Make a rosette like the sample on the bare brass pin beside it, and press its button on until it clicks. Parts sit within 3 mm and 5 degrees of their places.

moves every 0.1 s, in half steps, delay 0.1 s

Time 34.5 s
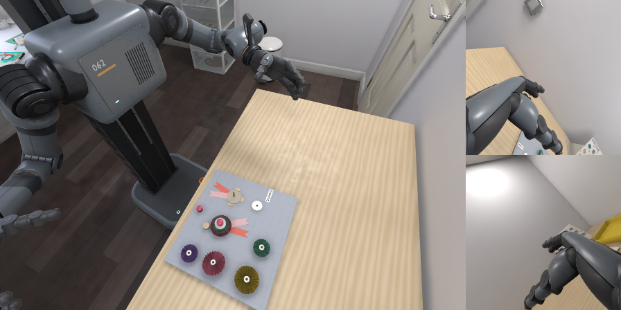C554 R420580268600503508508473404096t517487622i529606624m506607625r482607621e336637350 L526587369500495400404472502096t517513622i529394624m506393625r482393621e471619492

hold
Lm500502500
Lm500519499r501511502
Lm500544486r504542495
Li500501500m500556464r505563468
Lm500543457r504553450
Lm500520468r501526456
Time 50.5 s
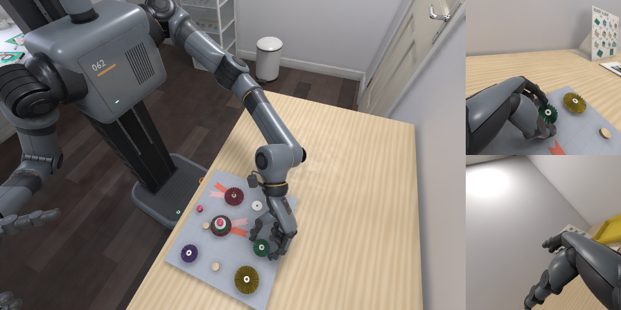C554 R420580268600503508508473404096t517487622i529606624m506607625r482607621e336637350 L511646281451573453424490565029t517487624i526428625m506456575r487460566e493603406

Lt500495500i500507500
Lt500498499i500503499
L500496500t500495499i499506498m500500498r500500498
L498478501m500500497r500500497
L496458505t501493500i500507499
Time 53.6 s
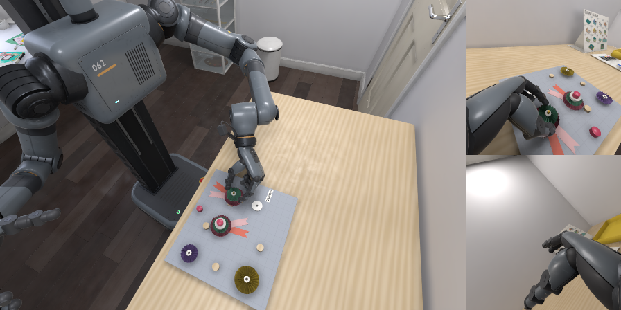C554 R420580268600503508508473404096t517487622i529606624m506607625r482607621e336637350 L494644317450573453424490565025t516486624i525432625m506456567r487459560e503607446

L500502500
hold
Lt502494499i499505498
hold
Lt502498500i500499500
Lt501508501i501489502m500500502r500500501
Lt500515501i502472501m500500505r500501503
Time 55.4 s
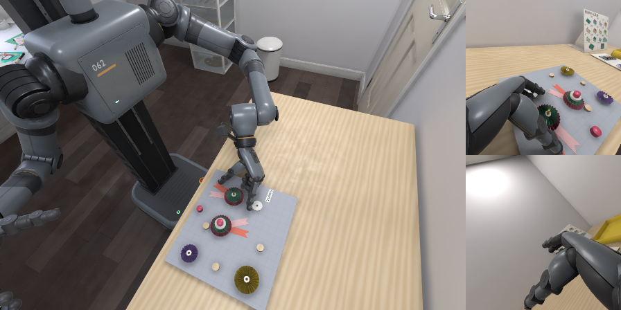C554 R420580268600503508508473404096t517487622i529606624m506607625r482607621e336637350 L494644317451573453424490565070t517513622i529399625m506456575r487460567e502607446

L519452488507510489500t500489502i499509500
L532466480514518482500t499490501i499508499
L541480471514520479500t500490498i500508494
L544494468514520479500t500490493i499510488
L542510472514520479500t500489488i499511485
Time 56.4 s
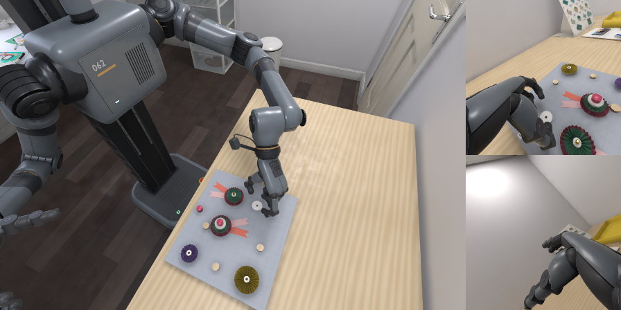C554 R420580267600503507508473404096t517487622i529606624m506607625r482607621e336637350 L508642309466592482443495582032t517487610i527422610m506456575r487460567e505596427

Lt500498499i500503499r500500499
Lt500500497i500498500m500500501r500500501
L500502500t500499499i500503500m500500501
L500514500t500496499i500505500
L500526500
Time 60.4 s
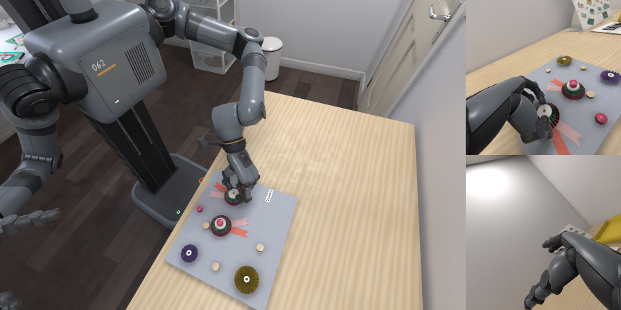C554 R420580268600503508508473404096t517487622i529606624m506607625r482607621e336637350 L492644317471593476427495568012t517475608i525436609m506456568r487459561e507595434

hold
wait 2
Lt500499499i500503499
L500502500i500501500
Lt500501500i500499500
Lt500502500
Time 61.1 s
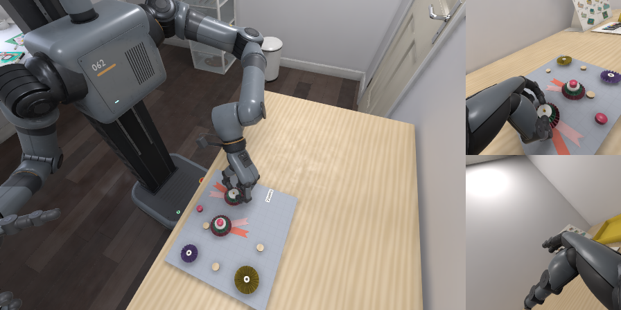C554 R420580268600503508508473404096t517487622i529606624m506607625r482607621e336637350 L492644317471593476427495568012t517475608i525436610m506456568r487459561e507595434

L500498500t500503500i500498499
L500492500t500505500i501493500m500500502r500500502
L493470498t500509501i501489500m500500504r500501504
L482454493500498500500t500506500m500500505r500501504
L451460482500496500500m500500504r500501504
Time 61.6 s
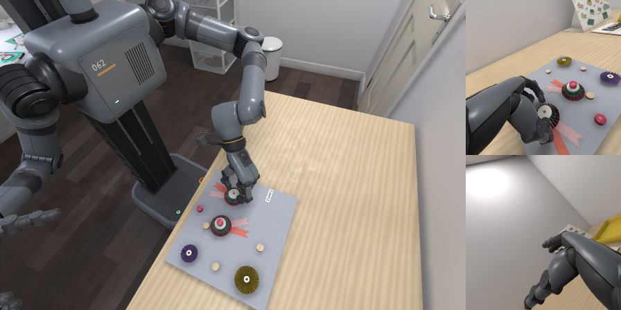C554 R420580268600503508508473404096t517487622i529606624m506607625r482607621e336637350 L492642317471593476427495568021t517480608i526430609m506456570r487459562e507594434

L420478471501496502500t500500499m500500503
L406494464503496500500
L410506466503494500500e477512434
L433524476
L463540488
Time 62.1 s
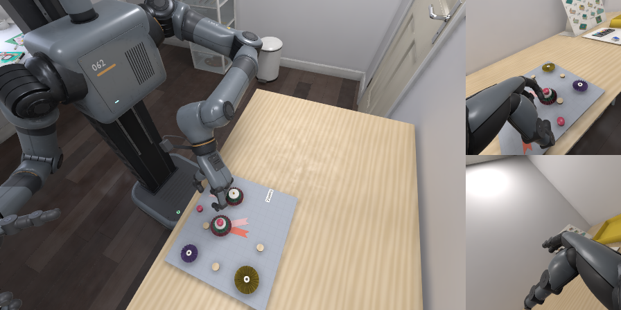C554 R420580267600503507508473404096t517487622i529606624m506607625r482607621e336637350 L472637309471593476424493565027t517484608i527424609m506456575r487460566e504594420

L485530497500498500500
L496512498
hold
hold
L500514500t500497500i500503500
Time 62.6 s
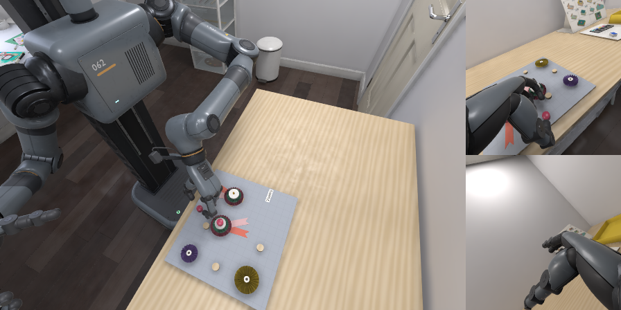C554 R420580268600503508508473404096t517487622i529606624m506607625r482607621e336637350 L467643307472593476423493564027t517484608i527424609m506456575r487460566e502596417

L501528502t500495500i499505500
L501530502t500495500
L500524500i499505500
L498514501t500498500i499505500
Lt500498500i499505500
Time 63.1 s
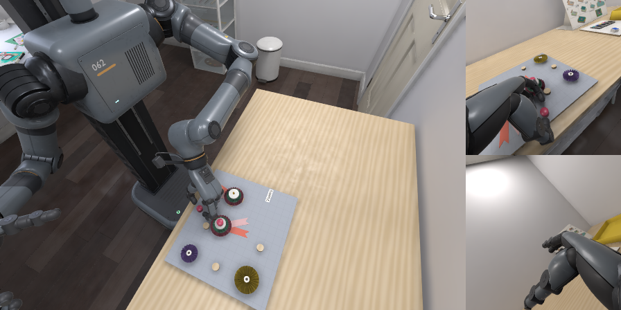C554 R420580268600503508508473404096t517487622i529606624m506607625r482607621e336637350 L467648308472593476424493564020t517479608i526430609m506456575r487460566e501599417

L500500500t500498500i500505500
Lt500497500i500505500
Lt500496500i500505500
Lt500496500i500505500
Lt500496500i500505500
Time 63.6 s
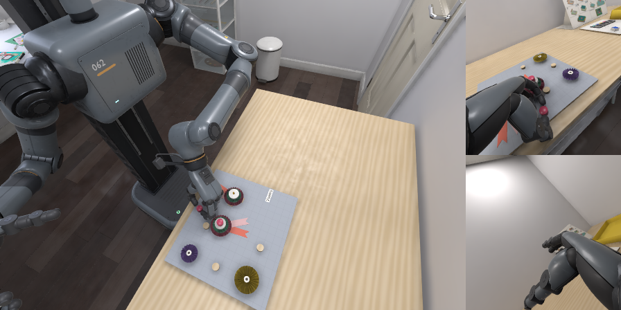C554 R420580268600503508508473404096t517487622i529606624m506607625r482607621e336637350 L467649308472593476424493564012t517475608i525437609m506456575r487460566e501599417

Lt500496500i500505500
Lt500496500i500505500
Lt500500499i500502498
L500498500t501496497i500505496m500500498r500499498
L500480500t501492496i499508494m500500497r500500497
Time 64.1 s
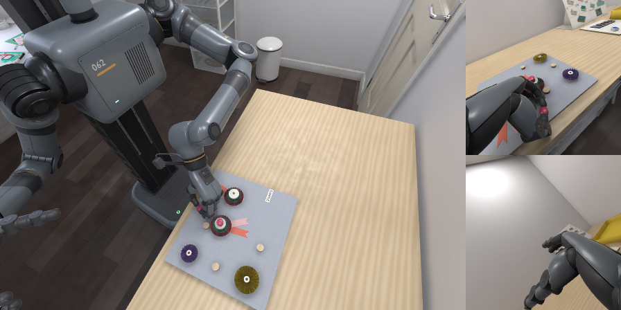C554 R420580268600503508508473404096t517487622i529606624m506607625r482607621e336637350 L467649308472593476424493564006t517471608i525442610m506456575r487460566e501599417

L503456500
L515444506t501491497i499509496m500500497r500500497
L533444513m500500497r500500497e516480521
L557464521m500500497
L575488528i499509495m500500497r500500497
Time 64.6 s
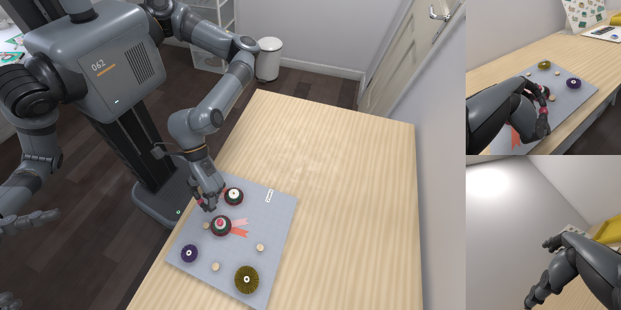C554 R420580267600503508508473404096t517487622i529606624m506607625r482607621e336637350 L470638309472593476423494564004t516470607i525443609m506456570r487460562e503594419

L580498529
L574502526m500500497r500499497
L557512521
L539520515m500500497r500499498
L521516507
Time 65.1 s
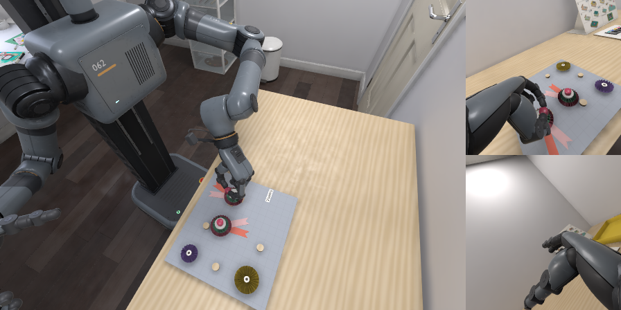C554 R420580268600503508508473404096t517487622i529606624m506607625r482607621e336637350 L489637316472593476423493564004t516470607i525443609m506456566r487459558e507592431

hold
Lt503492497m500499499r500499499
hold
hold
L500504500
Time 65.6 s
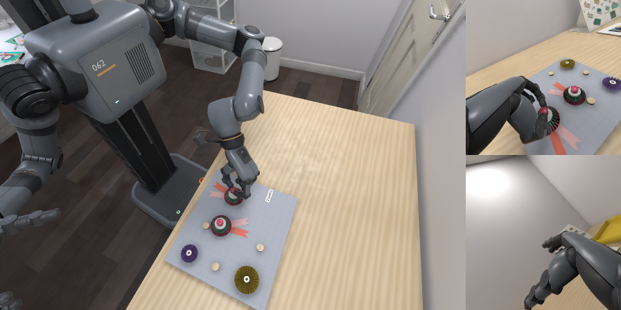C554 R420580268600503508508473404096t517487622i529606624m506607625r482607621e336637350 L492639317472593476423493564005t517470607i525443609m506455564r486458556e507593433

L500508500
L498510501
L498510501
L500510500
L500508500
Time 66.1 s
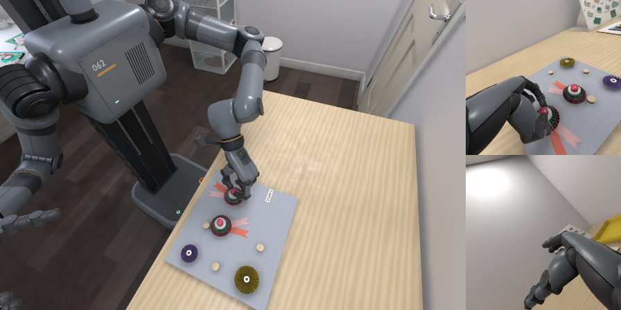C554 R420580268600503508508473404096t517487622i529606624m506607625r482607621e336637350 L492641317472593476423493564005t517470607i525443609m506455564r486458556e507594433

L500504500
hold
hold
L500502500t501496499i500505497
L500504500t499500500i500501500
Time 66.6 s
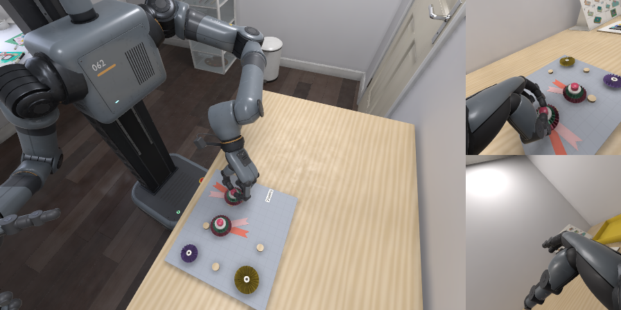C554 R420580268600503508508473404096t517487622i529606624m506607625r482607621e336637350 L492642317472593476423493564005t517470607i525443609m506455564r486458556e507594433

Lt500501500i500499500
Lt500502500i500498500
L500500500t500503500i500498500
L500496500t500503500i500497500
L498480501t500508500i501489499m500501504r500501504
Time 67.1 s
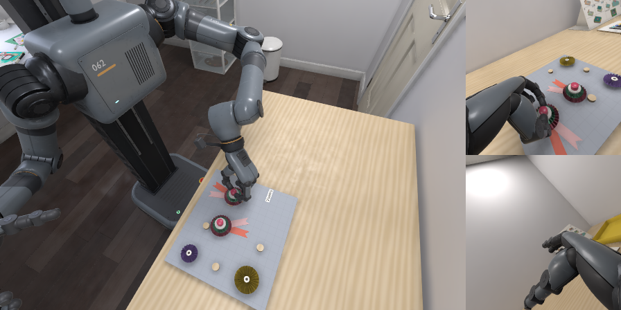C554 R420580268600503508508473404096t517487622i529606624m506607625r482607621e336637350 L492643317472593476423493564008t517472607i525441609m506455564r486458556e507594433

L495466504t501506500m500501507r500502506
L487466515t501502500i501493500m500502508r500502508
L481476525m500500506
L481498525t500498500m500500504r500500504
L488518517i500501500m500499503e497518515
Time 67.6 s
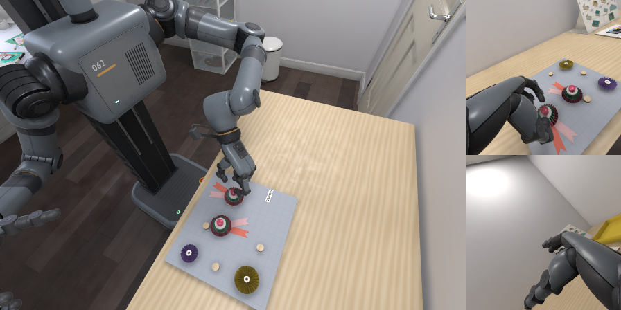C554 R420580268600503508508473404096t517487622i529606624m506607625r482607621e336637350 L489636320472593476423493564018t517478607i526430609m506457572r487460564e508591435

L493518508r500500502e496516508
L497508502
hold
hold
L500502500
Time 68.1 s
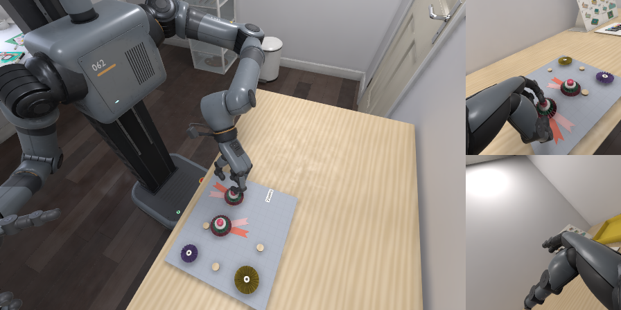C554 R420580268600503508508473404096t517487622i529606624m506607625r482607621e336637350 L488639322472593476423493564017t517477607i526431609m506456575r487460567e508594437

L500510500
L498518501
L498524501
L500530503i500499501
L500532503
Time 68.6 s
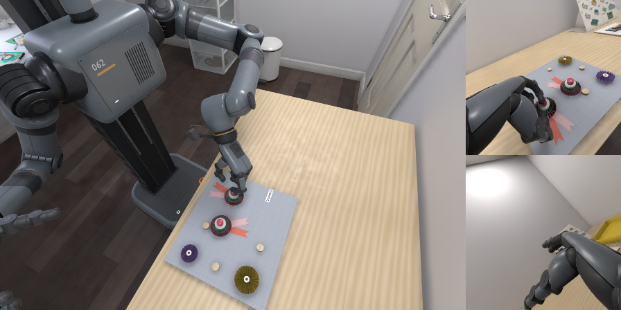C554 R420579268600503508508473404096t517487622i529606624m506607625r482607621e336637350 L488641322472593474423495564016t517477607i526432607m506456575r487460567e507594437

L498532504i500498503
L498534504505500504500i500498504
L498534504i500497505
Li500496506
L496534505i500496507
Li500495507
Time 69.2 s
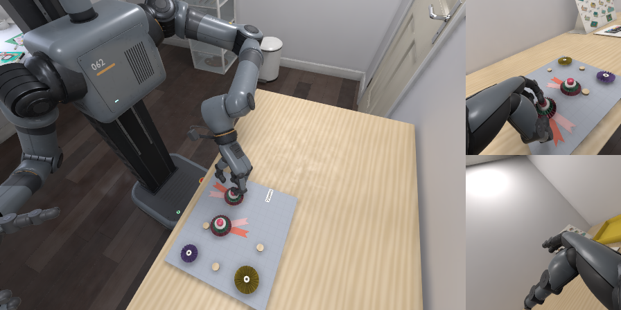C554 R420579268600502508508473404096t517487622i529606624m506607625r482607621e336637350 L488641321473592473424497564016t517477607i526433605m506456575r487460567e507595438

Li500495508
L498532504i500494508
L498512504
L498488504506500505500i500493507
L500462503498500507500
L500438503487500510500
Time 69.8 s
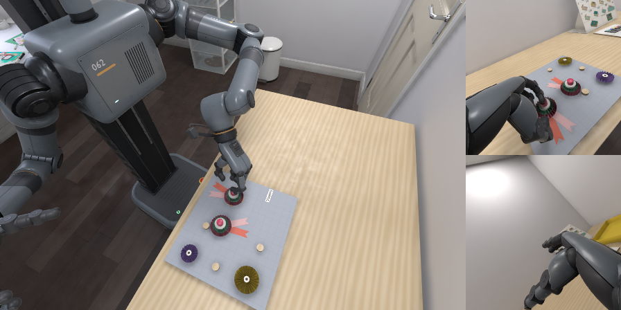C554 R420580268600503508508473404096t517487622i529606624m506607625r482607621e336637350 L488640322472593474424495564017t517477607i526431612m506456575r487460567e508594438

L497430510477502513500i500502497
L495434519473502514500i500504495
L492438526471502515500
L491444530469502516500i500502498
L489450531471500515500
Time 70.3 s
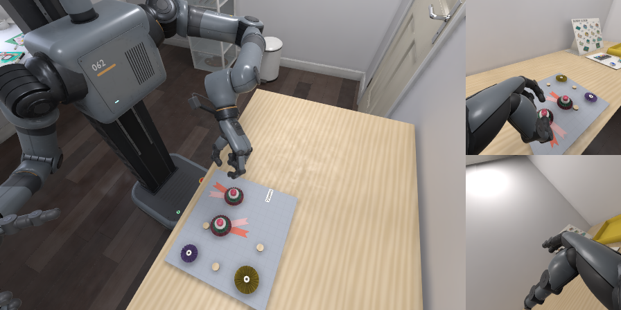C554 R420580268600503508508473404096t517487622i529606624m506607625r482607621e336637350 L486622325462582457425500566018t517477607i526430610m506456575r487460567e508592450

L488458530476500511500
L492476519485502507500
hold
hold
hold
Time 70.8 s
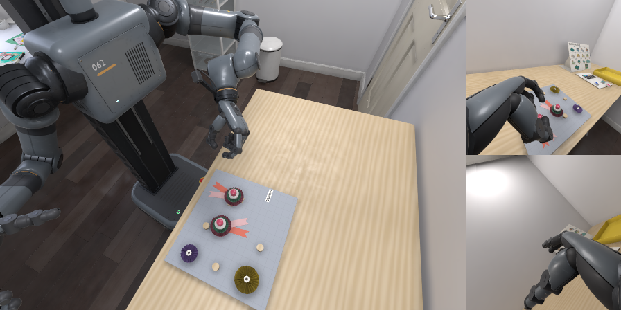C554 R420579268600503508508473404096t517487622i529606624m506607625r482607621e336637350 L484613331456569443425506566017t517477607i526431609m506456575r487460567e506593461

hold
hold
hold
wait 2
L500498500
hold
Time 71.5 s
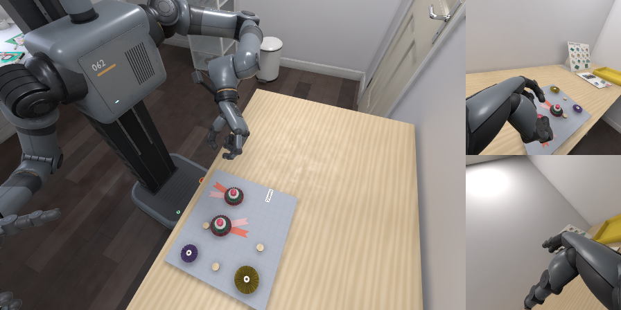C554 R420580268600503508508473404096t517487622i529606624m506607625r482607621e336637350 L484613330455569444425505566017t517477607i526431609m506456575r487460567e506593461

L500500500
hold
hold
hold
hold
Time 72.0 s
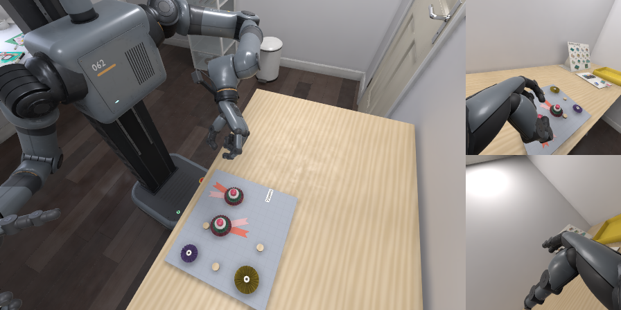C554 R420580268600503508508473404096t517487622i529606624m506607625r482607621e336637350 L484613330455569444425505566017t517477607i526431609m506456575r487460567e506593461

hold
hold
